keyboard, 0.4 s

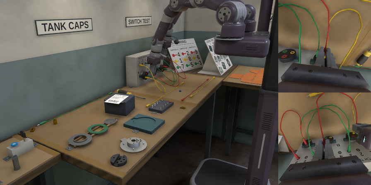R 161 290 1598, -15 98 10, -54 0 -84, 9. L 78 378 1475, -15 98 9, -53 0 -85, 9. Base. Camera 468, -1 32 95, 100 2 0

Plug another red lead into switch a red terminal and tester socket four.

R> x9 L> d1 r5 w8 l1 x9
